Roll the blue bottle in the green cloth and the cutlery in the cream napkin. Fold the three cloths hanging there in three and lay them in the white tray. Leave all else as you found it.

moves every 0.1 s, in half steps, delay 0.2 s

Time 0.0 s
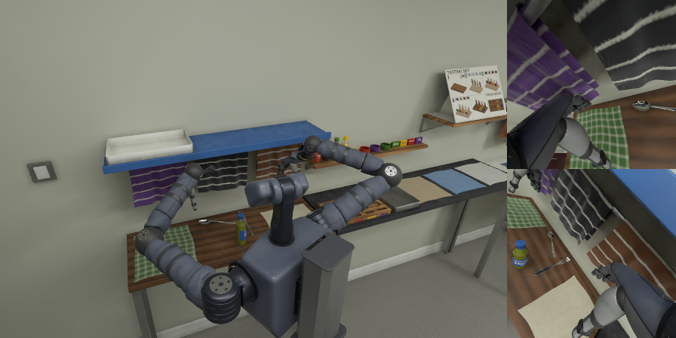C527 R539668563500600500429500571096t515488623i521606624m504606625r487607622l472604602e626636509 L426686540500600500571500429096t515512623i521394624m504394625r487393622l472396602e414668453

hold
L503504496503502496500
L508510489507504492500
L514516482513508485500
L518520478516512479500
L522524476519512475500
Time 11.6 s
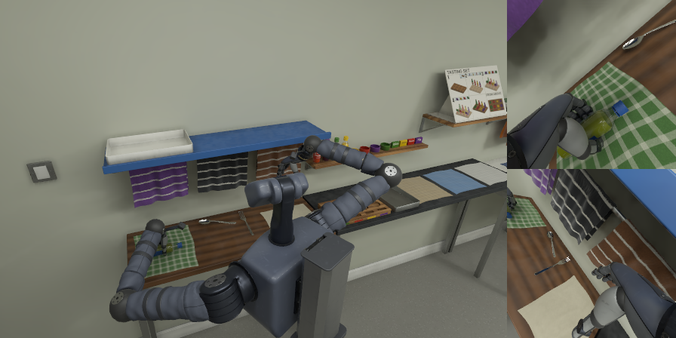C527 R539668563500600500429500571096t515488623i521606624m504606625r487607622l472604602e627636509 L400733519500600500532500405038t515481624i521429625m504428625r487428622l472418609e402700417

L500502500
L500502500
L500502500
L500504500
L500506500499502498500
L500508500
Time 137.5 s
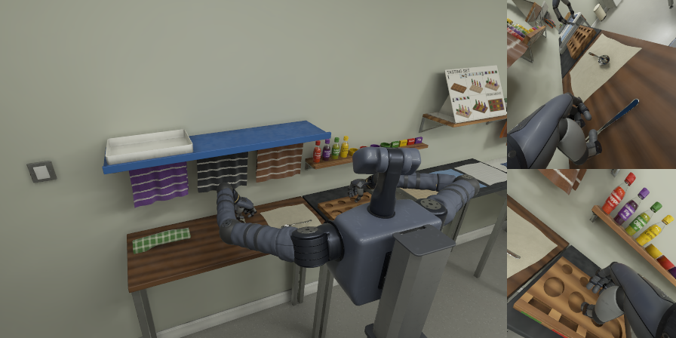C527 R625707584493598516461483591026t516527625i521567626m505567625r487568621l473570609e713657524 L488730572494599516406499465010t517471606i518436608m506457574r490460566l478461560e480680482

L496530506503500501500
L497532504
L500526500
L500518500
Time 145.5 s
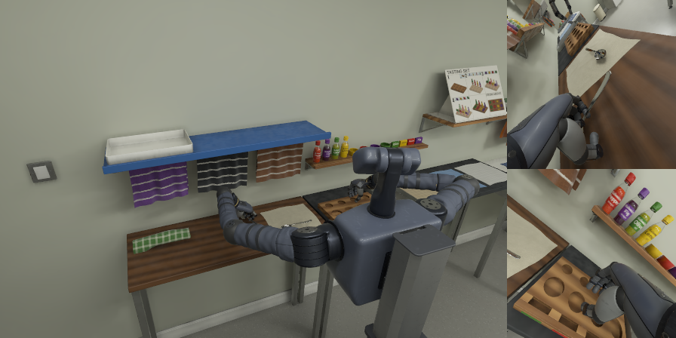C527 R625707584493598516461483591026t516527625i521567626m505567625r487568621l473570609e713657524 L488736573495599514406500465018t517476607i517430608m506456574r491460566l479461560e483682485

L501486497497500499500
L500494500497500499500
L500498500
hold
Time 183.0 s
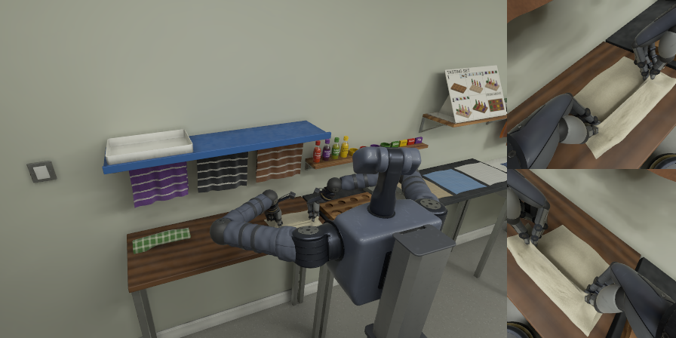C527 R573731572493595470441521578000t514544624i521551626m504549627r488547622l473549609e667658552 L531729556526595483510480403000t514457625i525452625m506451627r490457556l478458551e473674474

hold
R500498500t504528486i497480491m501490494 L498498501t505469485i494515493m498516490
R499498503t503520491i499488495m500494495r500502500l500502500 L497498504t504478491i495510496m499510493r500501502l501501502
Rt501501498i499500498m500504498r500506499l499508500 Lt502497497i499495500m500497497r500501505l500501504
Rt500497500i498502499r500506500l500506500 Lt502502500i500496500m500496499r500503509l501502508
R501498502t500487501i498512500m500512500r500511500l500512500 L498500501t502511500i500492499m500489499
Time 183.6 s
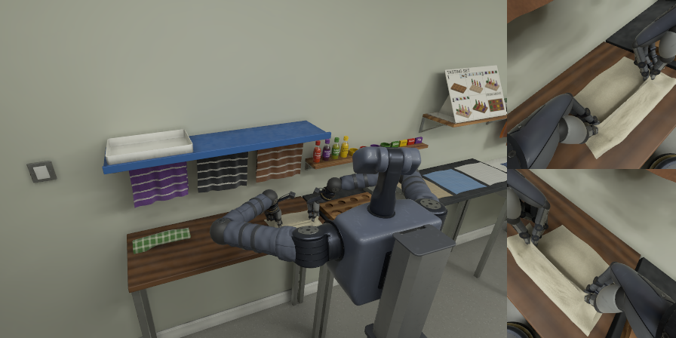C527 R573731572493595470441521578000t515544624i523551626m505550627r488547622l473549609e667658552 L530729556526595483510480403000t513457624i523451625m506450627r490457556l478458551e473673474

R499498503t501490501i498505499m500507500r500506500l500505500 L499498503t503505500i501493499m500496499
Rt500488500i499509499m500510500r500508500l499509500 L499498503t502511500i500487499m500491499r500500502
R498498501t500496500i500502500m500503500l500504500 Lt500503500i501493500m500498500l500501501
Rt500495500i501505500m500505500r500507500l501507500 L499500503t499507500i500492500m500494500
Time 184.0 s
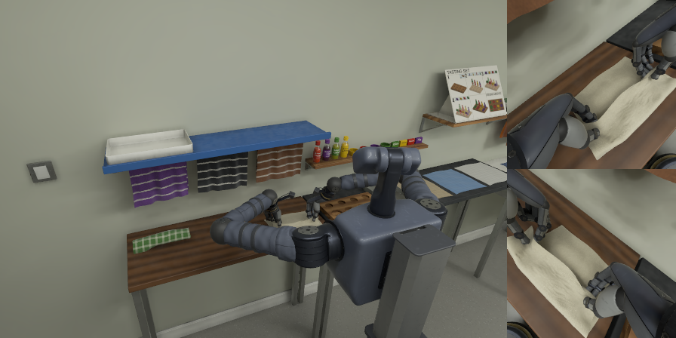C527 R573731573493595470441521578009t515535624i521560625m504559625r488557621l472560609e667658552 L530729556526595483510480403006t515464624i523446625m507441625r490460565l479460559e473673474

R498498501r500505500 L499498503t499503500
R499490503i500502500l500503500 L501490502t500503500i500497500
R499480503 L501482502
R501470502 L500474500
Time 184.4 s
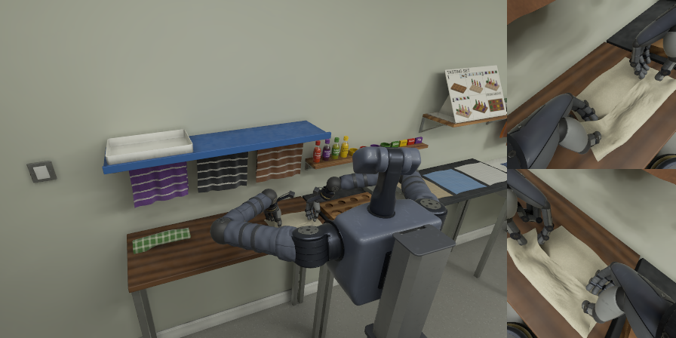C527 R572730573493595470441521578020t515529624i521564625m504565625r488564621l473567609e667658553 L530729557526595483510480403020t515471624i524435625m507436625r490460566l479461560e473673475

R500464500 L500468500t500501500i500499500m500499500
R500462500 L500466500504500503500
R500464500504500500500t500496500i500504500m500503500r500503500l500504500 L498470496507500505500t500504500i500497500m500496500
R508472494516502501500 L497478486514498511500
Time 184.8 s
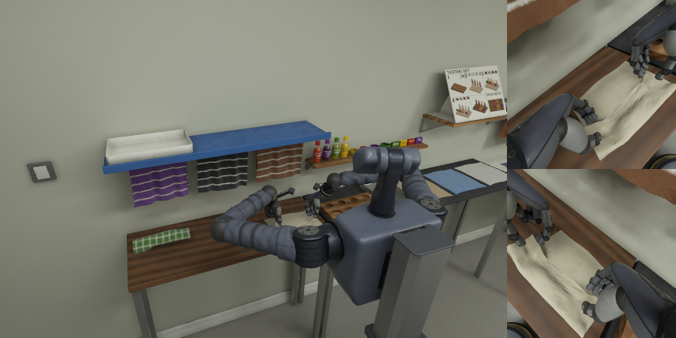C527 R572725574493595470441521578021t515529624i521565625m504565625r488566621l472568609e667655552 L530723557526595483510480403022t515472624i524434625m507435625r490460566l479461560e473671475

R515480486527502505500t500496500i500504500m500504500r500504500l500504500e531478491 L497484477521498516500t500505500i500496500m500495500
R525486479529502506500t500496500i500503500m500504500r500504500l500503500 L496490469524498517500i500497500e481492465
R531490476529502504500t500496500i500503500m500504500r500504500l500503500 L496492464520498514500t500503500i500497500m500497500e482494464
R524496481521502503500i500503500 L497496470514500511500
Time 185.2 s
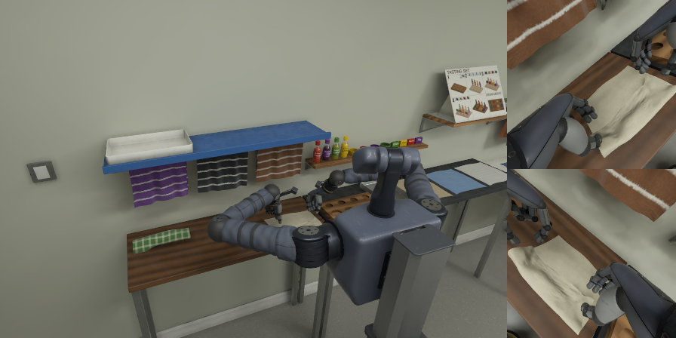C527 R574719573491598481441511580028t515525624i521569625m504569625r488569622l472571609e671651551 L529718555518598494512491401030t515475624i524431625m507431625r490460566l479461560e471670471

R517500489514500502500 L498500483510500506500
R509502496 L496502493
L499500498501500502500
R500500500500500500500
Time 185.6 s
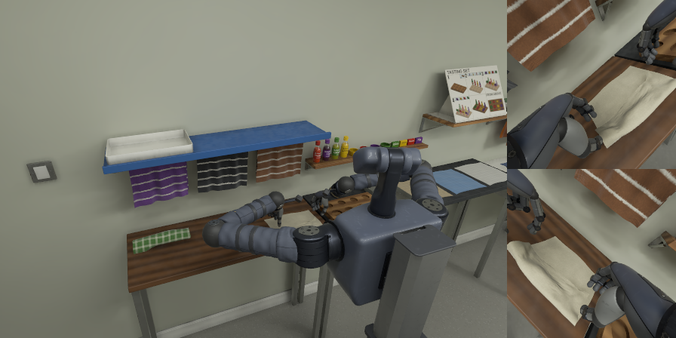C527 R579717570489599498442495581036t515522624i521572625m504572625r488573622l472574610e678651549 L528717549510599506513505401035t515478624i524428625m507428625r490460566l479461560e468669465

hold
hold
R498500496502502504500t500499500i500501500m500501500r500501500l500502500 L507502496505500497500t500501500i500499500m500499500
R496502491504506504500t500497500i500502500m500502500r500503500l500503500 L514502493513498496500t500502500i500498500m500498500
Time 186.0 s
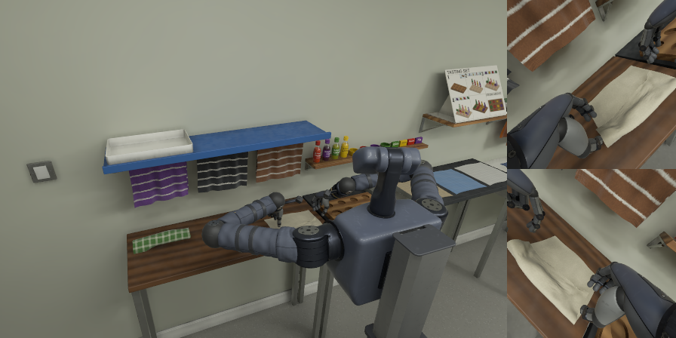C527 R579717569489599498442495581036t515521624i521573625m504572625r488573622l472574610e678651549 L528717549509599507513505401036t515478624i524428625m507428625r490460566l479461560e468669465

R495502485507508505500m500502500 L519502488522496494500
R492502484509508509500t500497500i500503500m500503500r500503500l500503500 L525504488527496491500t500503500i500498500m500498500
R492506484509510509500 L528506489530498489500
R493510486511510508500t500497500i500503500m500503500r500503500l500503500 L527508491530498489500t500503500i500498500m500498500
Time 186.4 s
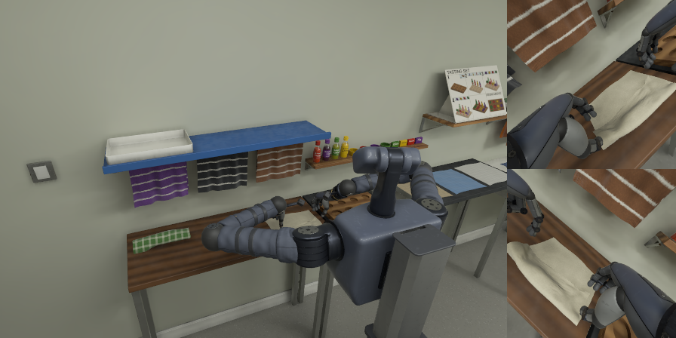C527 R578718568486599502445491583040t515519624i521574625m504574625r488575622l472577610e678653549 L530718548512598516515514402038t515480624i524427625m507426625r490460566l479461560e467672462

R492512484511510508500 L523510493528496489500
R491512487509510509500t500496500i500503500m500503500r500503500l501503500 L522512494528496489500t500502500i500497500m500498500
R492514488509510509500 L521514497530496489500
R492518488509510509500t500496500i500503500m500503500r500503500l500503500 L520516499531496491500t501502500i500497500m500498500
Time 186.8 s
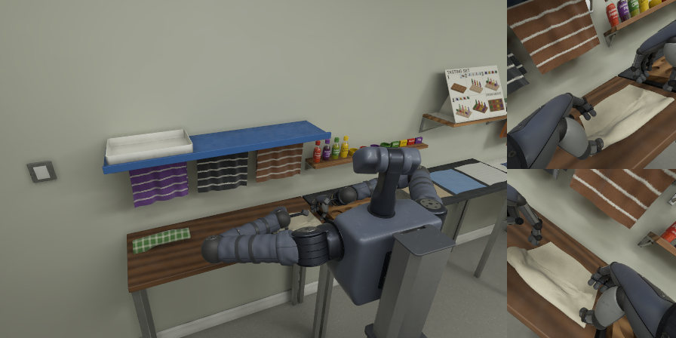C527 R576719565480597511453481586046t515517624i521577625m504577625r488578622l472580610e677659550 L536719547519591537519534408043t515482624i524425625m507424625r490460566l479461560e467681456

R490520489511508508500 L520518499529496490500e515548481
R491524491511508508500i500503500m500503500r500503500l500503500e481530503 L519522502529496490500t500502500m500498500e518548482
R492534493508508507500e480532501 L518532505525498492500
R490542494505506506500e479536499 L516542505520498495500
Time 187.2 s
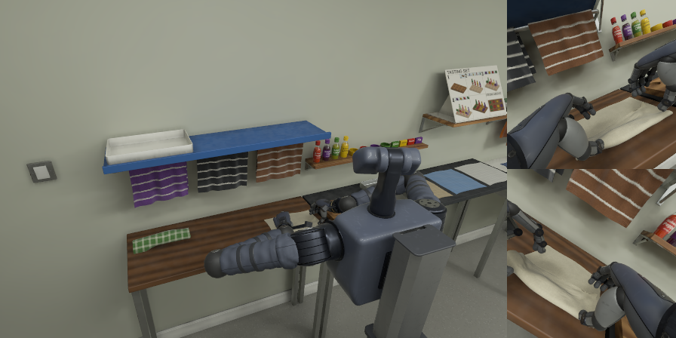C527 R574723563474595519460471587053t514513624i521580625m504580625r488581622l472583610e674666550 L541722547525579557525551418048t515484624i524421625m507422625r490460566l479461560e470691451

R491540495 L510540506
R495532498 L506532504
R500518500 L501516502
hold
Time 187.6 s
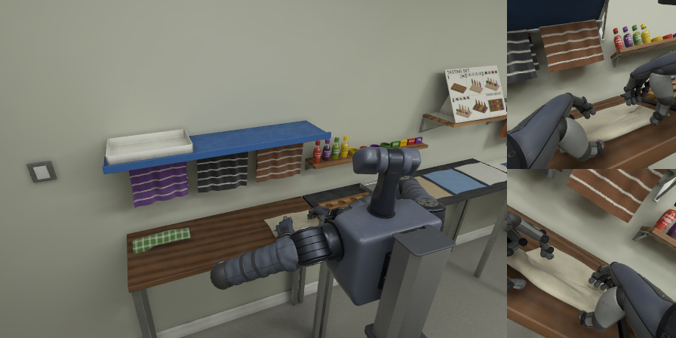C527 R572731562471593525465466587055t514512624i521582625m504582625r488583622l473585610e670673550 L544729549527569567529561426050t515485624i524421625m507421625r490460566l479461560e475701449

L500502500500500500500
R500502500t501498501 Lt499503500
L499502503t499501500
Rt501497501 L499504503t500496500i500502500m499502500l500500499
L500504504t500491499i499505500m499505499r500500497l501499498
Rt501496500 L498504505t500485498i499508500m499508499l501500497
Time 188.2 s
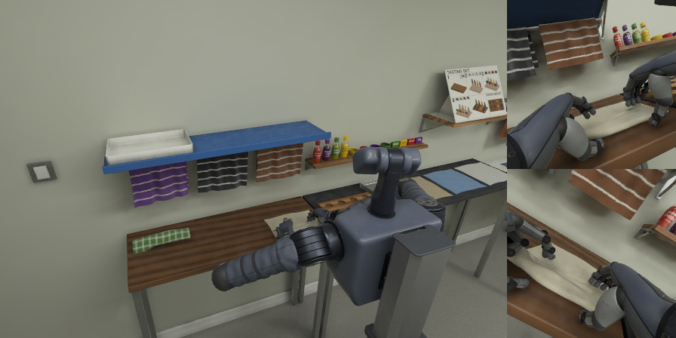C527 R572733561471593525465466587054t515513624i521582625m504582625r488583622l473585610e669674550 L545731549527569568529561426048t515483624i524421625m507421625r490460566l479461560e476702449

L498502505t501485497i499508499m500508498r500500497l501499497
Rt501496500 L497502504t501485497i500509499m500508499r500500497
Rt501496500 L499502503t499508502i501499500m501498501r500500503l500500503
L499502503i501498501m500499502r500499503
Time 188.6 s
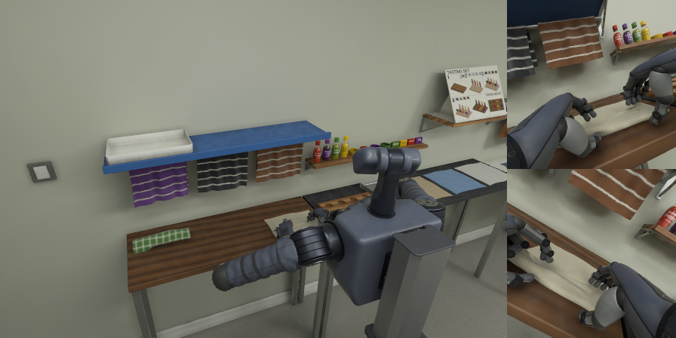C527 R572733562471593524465466587054t515513625i521582625m504582625r488583622l473585610e669674550 L545732550527569567529561426027t516470622i523429625m506428624r490460563l479461557e476703449

Rt501495500 L499502503t499510503i500499501m500500502r500500504
L497504504t500497500m500502500r500500501
Lt501489498i499505499m500504498r500500498l500500498
L499504503t501483495i499508498m500507497r500500497
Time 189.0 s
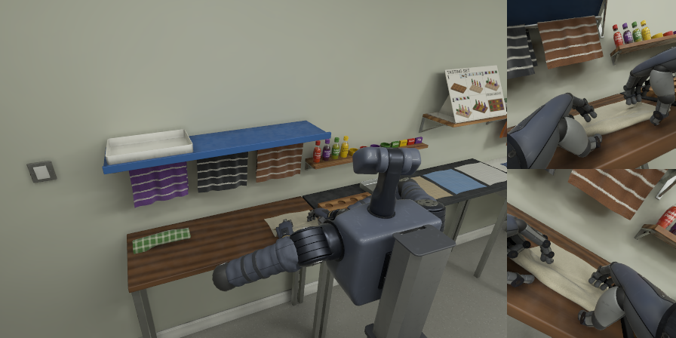C527 R572733562471593525465466587055t515512625i521582625m504582625r488583622l473585610e669674550 L544733550527569568529561426031t515475624i524429625m506429625r490459565l479461559e476703449

Rt501495500 L500502504t501486496r500500497l501500497
L500502504t501489497i500506499m500506499r500500497l501499497
L499502503t499509504i501500502m500500503r500500503l500500502
L499504503m500500503
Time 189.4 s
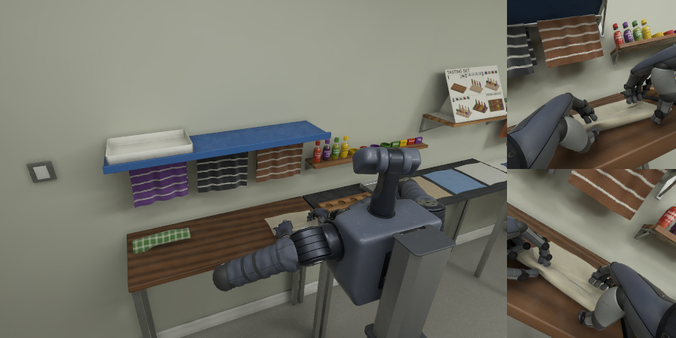C527 R572733562471593525465466587055t515512625i521582625m504582625r488583622l473585610e669674550 L544734551527569567529561426008t516460620i523437624m506436623r490460563l479461557e477703449

L499504503t499506503i500498501m500499501
Rt501495499 L499502503t501490497i499505498m500505498r500500498l500500499
L497504504t502480493i499510497m500509496l501500497
Rt500495500 L499502503502498499500t501486495i500507498m500507498
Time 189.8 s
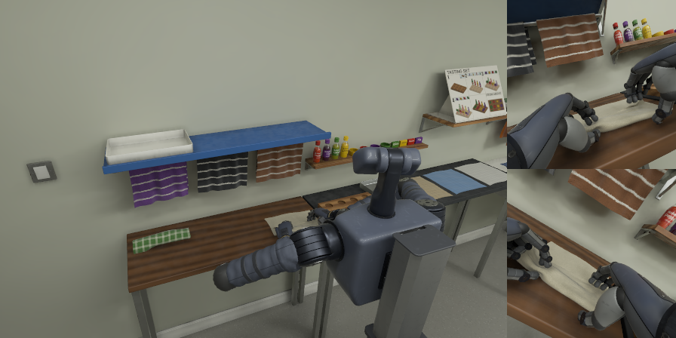C527 R572733562471593525465466587055t515512624i521582625m504582625r488583622l473585610e669674550 L544734552527569568529561426014t516466624i523437625m506437625r490460566l479461559e477703449

Lt501486494i499506498m499508497r500500497l501499497
Lt500490496i499505498
R500504500 Lt499496499i500501500m500504499r500500497l500500498
Lt499502501i500499501m500501500r500499497l500500498
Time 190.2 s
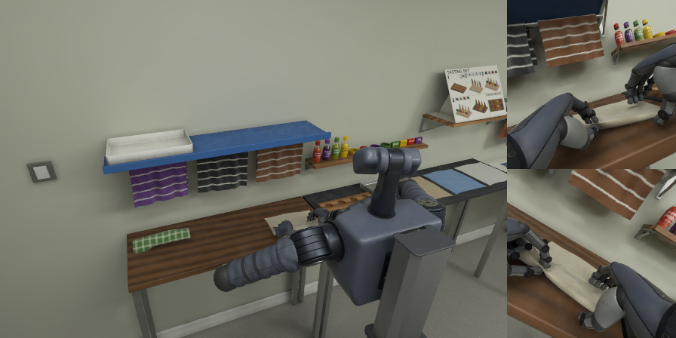C527 R572733562471593525465466587056t516511624i521582625m504582625r488583622l473585610e669674550 L544734552527568569529562427000t517456621i523442624m506439624r490460562l479461556e477704449

Lt499503502r499499499l500499499
Lm500501500l500499501
Lm500502500r500500502l500500502
Lt500499500i500501500
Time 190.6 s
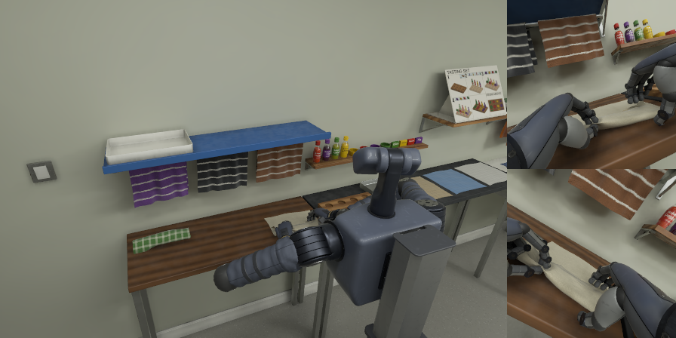C527 R572733562471593524465466587056t515511624i521582625m504582625r488583622l473585610e669674550 L544734552527568569529562427002t516457622i523441625m506440624r490459559l479460554e477704449

Lr500500501
Rt499497500 Lm500503499
Lt500498499i500502499
hold
Rt499497501 L499502503t500499500i500501500r500500501l500500501
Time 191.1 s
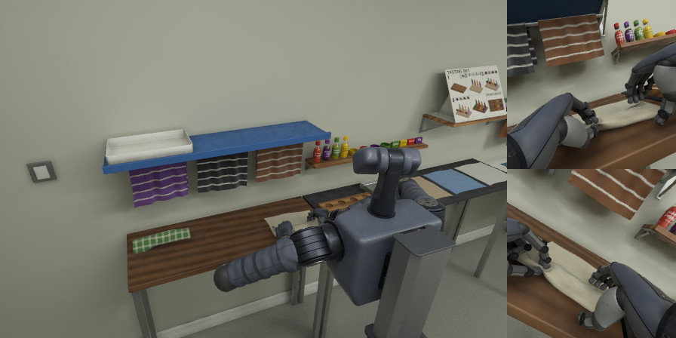C527 R572733562471593524465466587057t515511624i521582625m504582625r488583622l473585610e669674550 L544734552527568568529562427002t516458623i523442625m506440625r490459561l479460555e477704449

L499500503497502499500t499504501i501499501m500501500r500500502l500500502
L498498505t499510502i501496501m500498501r500501503
L498498505t499511502i501495501m500497501r500501503l500500502
L498496505t500510501i500494500m500494500r500500502
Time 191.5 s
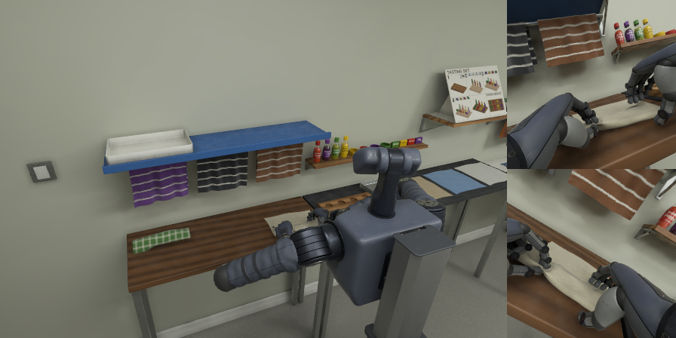C527 R572732561471593524465466588056t515511625i521582625m504582625r488583622l473585610e669674550 L543734552527568568529562427002t516458623i523442625m507440625r490459562l478460556e477704450

L498494505498500501500t500507500m500496500r500500502
Rt499497499 L498496505497500499500t500508500i500495500m500496500l501501501
L498496505t500506500i500497500
L498498505497500499500t500506500i500496500m500496500
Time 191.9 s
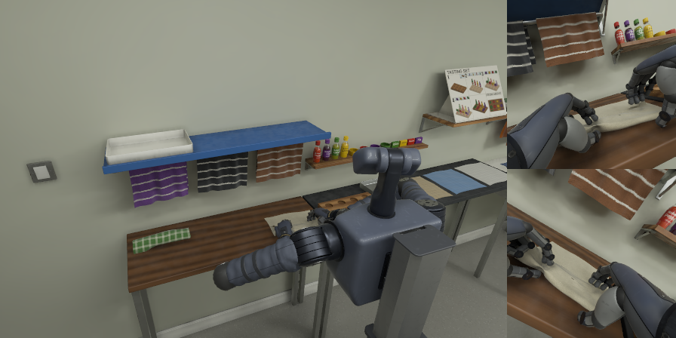C527 R572732561471593524465466588056t515511625i521582625m504582625r488583622l473585610e669674550 L543733553527569567529561426019t515469624i524436625m507435625r490460565l478460558e477703450

L498498505495500498500t500506500l500500501
L498498505492500497500t500508500i500496500m500496500
L498498505493500499500i500497500
L498500505495500498500t499509500i500496500m500496500
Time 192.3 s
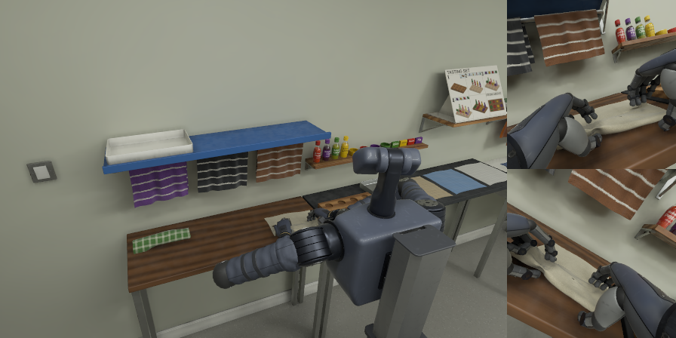C527 R572733561471593524465466588056t515511624i521582625m504582625r488583622l473585610e669674550 L543733554528570565530558424028t515475624i524431625m507431625r490460566l479461559e476702451

L498500505494500496500t499508501i500497500
L498500505492500497500t499510501i500496500m500495500
Rt499498500 L498500505492500497500t499509501i500497500m500497500
L498502505494500496500t499511500i500496500m500496500
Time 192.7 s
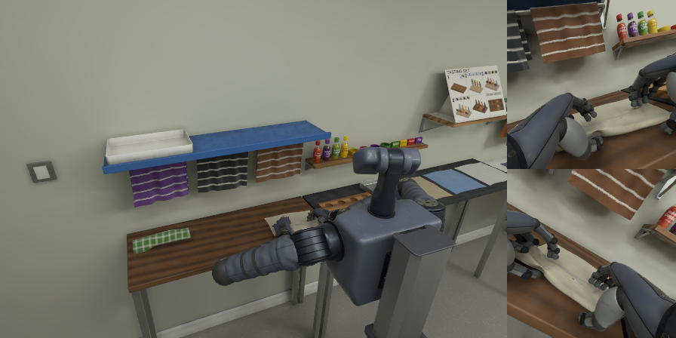C527 R572733561471593524465466588056t515511624i521582625m504582625r488583622l473585610e669674550 L542732555530573562531554422038t516480624i524427625m507427625r490460566l479461560e476700453

L498502505494500496500t499511500i500497500e495486512
L500502504495500498500e496488511
hold
Rt499498501
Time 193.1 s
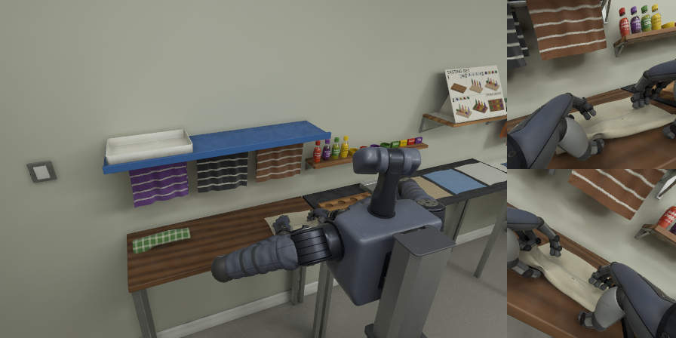C527 R572733561471593524465466588056t515511624i521582625m504582625r488583622l473585610e669674550 L542732556532575558532549419047t516484624i524423625m507423625r490460566l479461560e475698455

Lt498507500
hold
R501504502501500502500t499496500i500502500m500502500r500502500l500501500 L500506500496500502500t498506500
R501502502504500504500t499495500 L501506502492500502500
R502502504505498506500t499492499i500504500m500504500r500504500l500502500 L501506502488498504500t498502501
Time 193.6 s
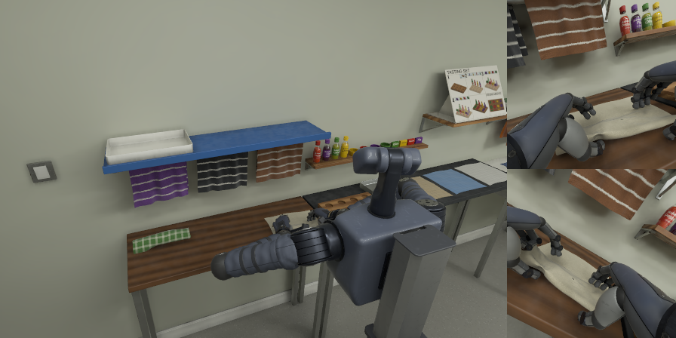C527 R572732561471593524465466588056t515511625i521582625m504582625r488583622l473585610e669674550 L542732556532576557532548418049t516486624i524422625m507422625r490460566l479461560e475697456

R502500504507496510500t500492499l500502500 L503508501484496503500t498501501
R502498504508496512500t499489499i500505500m500505500r500505500l501503499 L503508501482496504500
R502498504508496512500t499490499i500504500r500504500l500504499 L502508504482496504500
R502498504508496512500t499488499i500506500m500506500r500506500l500506498 L502508504482496504500
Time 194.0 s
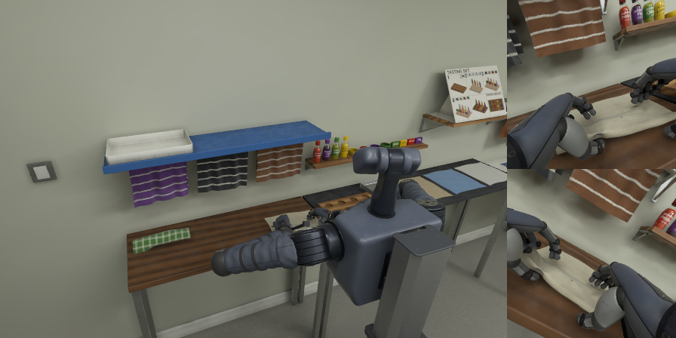C527 R572732562466590527466461586063t515507624i521586625m504586625r488586622l472588610e671675549 L542732556529581551532542415047t516484625i524422625m507422625r490460566l479461560e474695459

R502498504508496512500t499490499 L502508504480496505500t497504500
R502498504508496512500t499488499i500505500m500506500r500506500l500505498 L502510504480496505500t497505500
R502498504506496513500t499489499e513506494 L502510504482496504500
R501500502505496511500t499489498i500504500m500504500r500504500l500503499 L501510502485496505500t497506500i500501500m500501500
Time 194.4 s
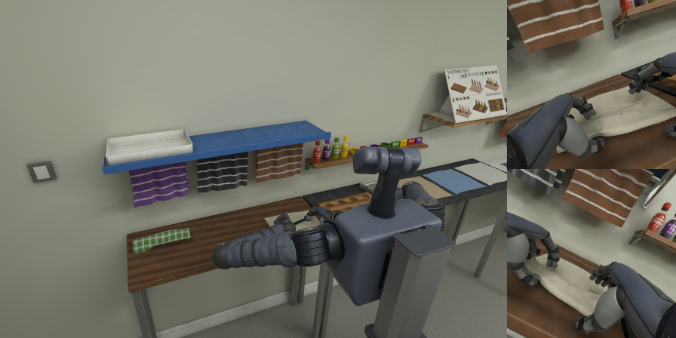C527 R572730563458585531467453582077t515500624i521592625m504592625r487593622l472594608e675677547 L542733556525588540534531411045t516482625i524422625m507422625r490460566l479461560e475692465

R500502500505496506500 L500508500488498504500t497507500
R500504500504498504500r500501500 L500508500493498504500t499500500
R500504500t498493498 L498508501t500494499i500503500m500504499r500500498l500500498
R500506500500500500500t498494499 L499508503501500502500t500488498i499506499m499506498r500500497
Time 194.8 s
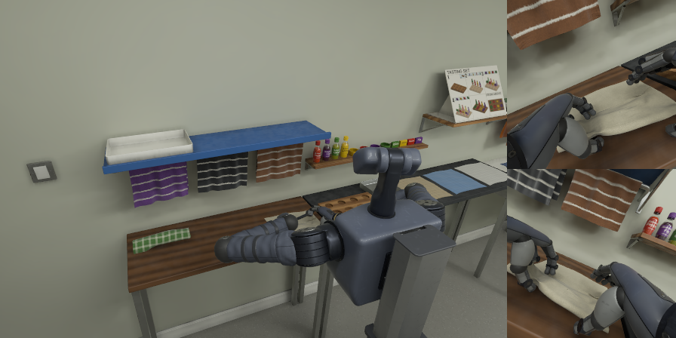C527 R572729564451580534469448579087t516495624i521597625m504597625r487597622l472597606e677678546 L542734557522593531535522409044t516481624i524423625m507423625r490460566l479461560e476690470

R500506500t498495499 L496508506503500501500t501481496i499509499m499509498r500500497l501500497
L498506505505500502500t500486497i499508499m500507499r500500497l501499497
Rt499495498 L497502504i500506499m500506499r500500497
Rt498496498 L499500503503500501500t500493499i500506499m500506499r500500497l501500498
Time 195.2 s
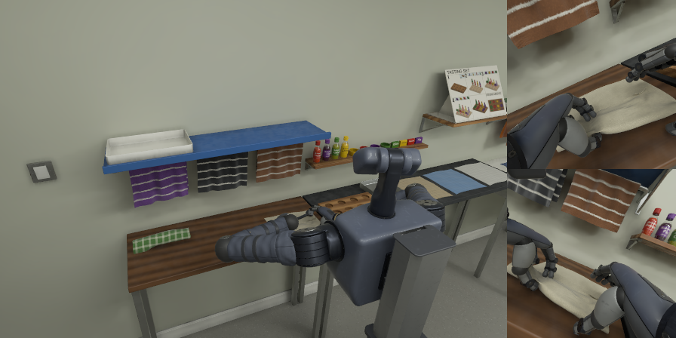C527 R572729564450580534469447579087t515495625i521597625m504597625r487598622l473596606e678678546 L542735557521593530535521409027t516470622i523429625m506428624r490460564l479461558e477690470

L499500503503500501500t499501501i500502500m500501500r500500497l500500498
Rt498497499 L499502503503500501500t500496500i500504500m500503500l500500498
L499502503503500501500t500495499i500505500m500504500r500499497l500500498
L498502505503500501500t501490497i500507499m500506499l500499498
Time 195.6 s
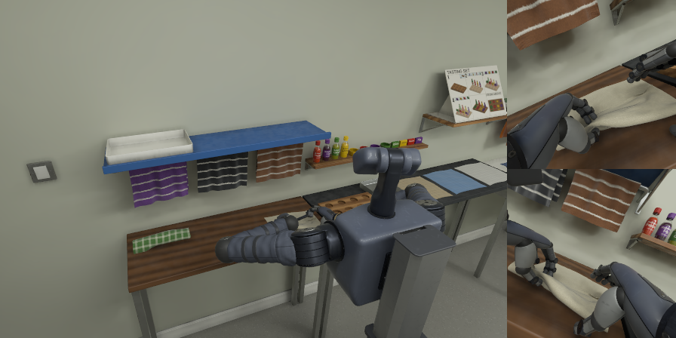C527 R572729564450580534469447579087t515495624i521597625m504597625r487598622l473596606e678678546 L542735558520592533535524410015t516464622i523433624m506434623r490460560l479460555e477691470

Rt498498499 Lt500490497i499508499m500506499
L499502503t501487496i499509498m500507498r499499499l500499499
Rt498498500 L497502504500500500500l500499499
Rt498499500 L498502505t501486495i499509497m499507497r500499499
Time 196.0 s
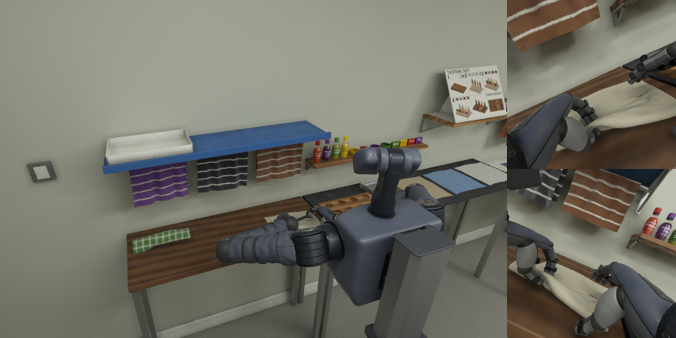C527 R572729564450580534469447579087t515495624i521597625m504597625r487598622l473596606e678678546 L542735558519592535535526410013t516463622i523435625m506436624r490459557l479459552e477691469

Li499510497m499508498r500499499e500494504
L497502504500500500500t501486495r500498499
Rt498499500 L497502504
L497504504t501485495
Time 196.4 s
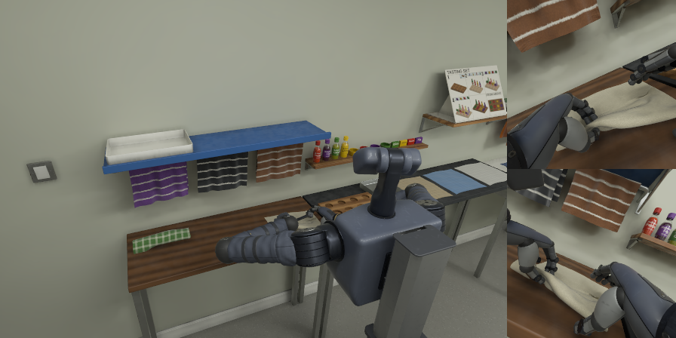C527 R572729563450580534469447579086t515496624i521597625m504597625r487598622l473596606e678678546 L542734559519592535535527410012t516463622i523436625m506437624r490458556l478458551e477691470

L498504505m500508497
Rt498499500
Rt498500500 Li499510498
hold
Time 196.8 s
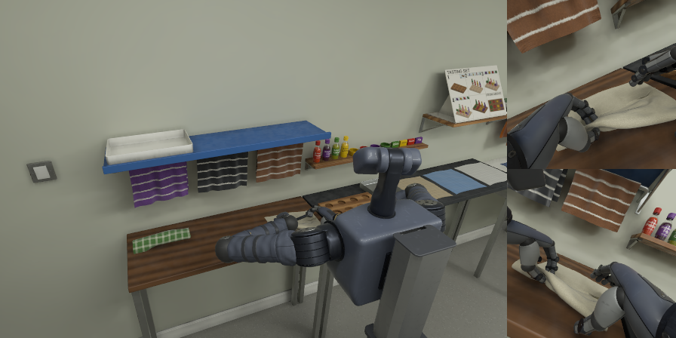C527 R572729563450580534469447579086t515496624i521597625m504597625r487598622l473596606e678678546 L541734560519592535535527410011t517463623i523437625m506438624r490457556l478458551e477690470

Lt501484494i499510497
Lm499508497
hold
hold
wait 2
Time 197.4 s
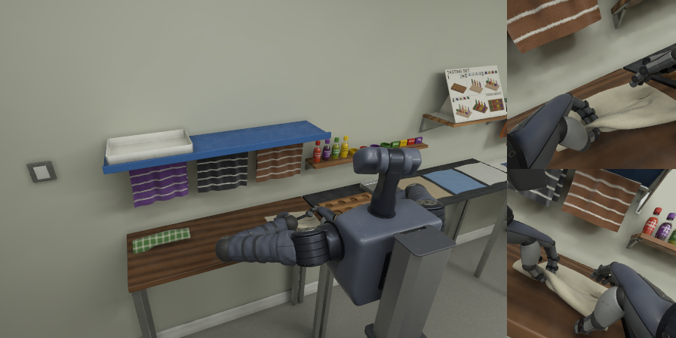C527 R572729563450580534469447579086t515496625i521597625m504597625r487598622l473596606e678678546 L541734560519591536535528410011t516463623i524437625m506439624r490457556l478458551e477690470

Rt499500499
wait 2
Rt499501500
Lt501480492i498511496m500510496
L498502501t502478491i498513496m500511495
L498498501t502477490
L499494503496498500500m499511495
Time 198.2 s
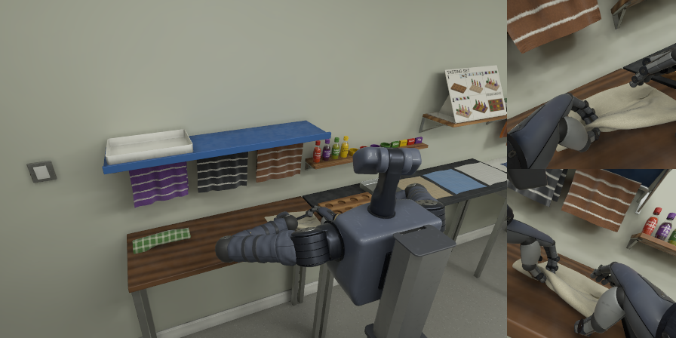C527 R572729563450580534469447579085t515497624i521597625m504597625r487598622l473596606e678678546 L541734560519591535535527410010t516463623i524437625m506439624r490457556l478458551e477690470

L499488503495498498500t502477490i498514495
Rt499500501 L499484503495500498500m499511495
L499482503496500497500
Rt498501501 L499484503496500497500t501477490
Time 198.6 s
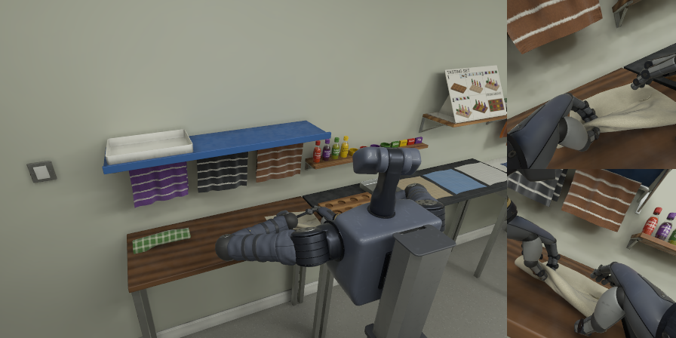C527 R572729563450580534469447579085t515497624i521597625m504597625r487598622l473596606e678678546 L541732560520592533536525410009t517462623i524438625m507440624r490457556l478458551e477689471

L499486503495500498500t500490496i499506498m499505498
Rt499500500 L499488503t499494499i499503500m499502500
hold
L500498500t500494498i499505499m500503499
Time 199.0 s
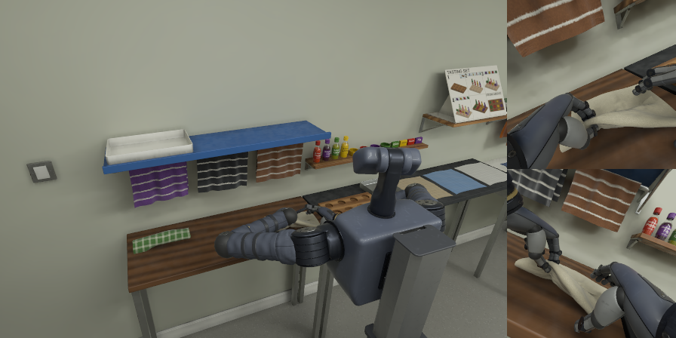C527 R572729563450580534469447579084t515498625i521597625m504597625r487598622l473596606e678678546 L541729560521593530536521409000t517456621i523442624m506444623r490457556l478458551e476687472

Rt499499499 Lt500492497i499506498m500504499
Lm500505498
Lt500491496i499507498
Lt500490496m500505498
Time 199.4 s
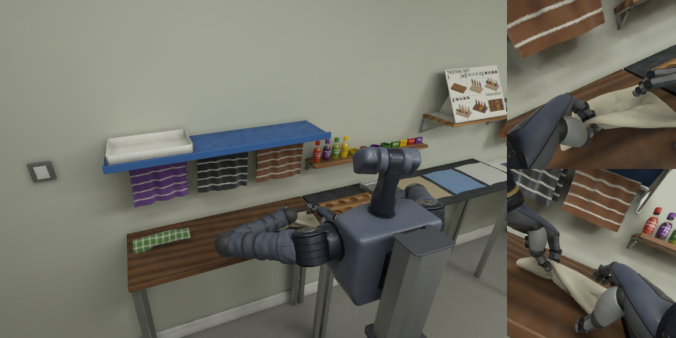C527 R572729563450580534469447579085t515497625i521597625m504597625r487598622l473596606e678678546 L541728560521593530536521409000t517456622i523442624m506444624r490457556l478458551e476686472

hold
hold
Lt500488495i499508497
Lm500505497
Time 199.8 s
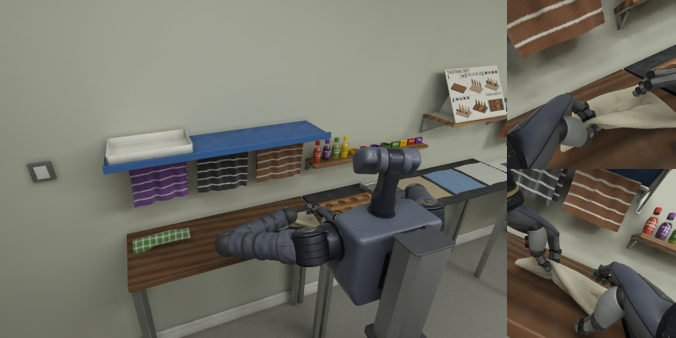C527 R572729563450580534469447579085t515497624i521597625m504597625r487598622l473596606e678678546 L541728560521593530536521409000t517456622i523443625m506445624r490457556l478458551e476686472

Lt500487494m500506497
hold
Rt499499500 Lt500486494i499509497
R499502503500500500500 L500500500499500498500
R496504504496502497500 L498500501502500495500t500485494m499506497
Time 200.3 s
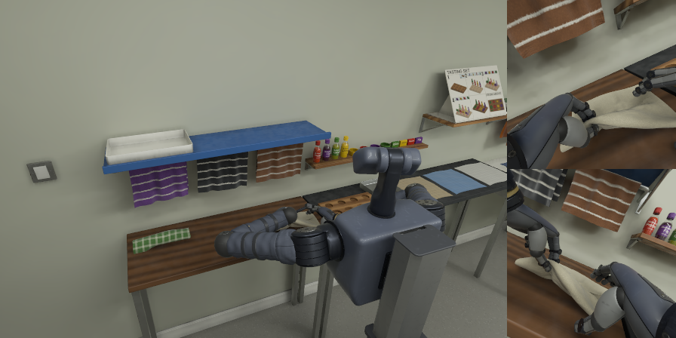C527 R572729563450580534469447579085t515497624i521597625m504597625r487598622l473596606e678678546 L541728560521593530536521409000t517456622i523443625m506445623r490457556l478458551e476686472

R492506506494502492500i500499500 L498498501503502492500t500484493i498510496m499507497
R488506508492502488500 L497498499504504489500
R487508511489504487500 L496498500505504487500t500483492m500507497
R486508512488504486500 L496500500506502486500t500482492i498511496
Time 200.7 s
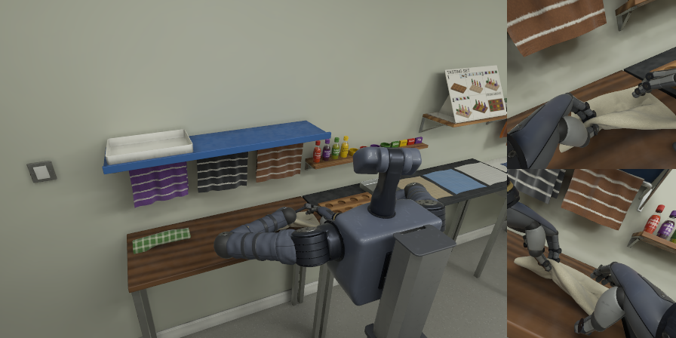C527 R571729564452582532469450581085t514497624i521597625m504597625r487598622l473596606e677677547 L541728560523592530536521409000t518456622i524443625m506446623r490457556l478458551e476687471

R487508511488504486500t501501500m500499500r500499500 L497500499506502486500e490498480
R487508509488504486500t501502500 L497498499505504487500t500484493i498510496
R487508509488504486500t502503501 L496498500505504487500t499492497i498506498m499503499l500500499
R485506510489504487500 L497500499506502486500t499493497m499502499
